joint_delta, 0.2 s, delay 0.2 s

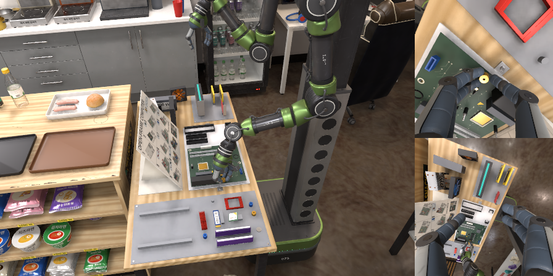R joints 27 -2 142 32 -109 148, 392 -316 405, 0 0 -100, -91 -41 0, 65, tips 0 -42 145, 12 40 146, -12 40 146. L joints -8 -19 90 -35 -49 -117, 358 225 31, -3 -2 -100, 80 60 -4, 12, tips 0 19 144, 12 -8 146, -12 -11 146. Torso joints 828. Base. Camera 487 1142 1068, -6 -75 -65, -99 11 -4

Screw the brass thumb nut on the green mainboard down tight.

R500500500500500500501t500500500i500500500m500500500 L485514492471431604496t500495500i500499500m500500500 B500500500
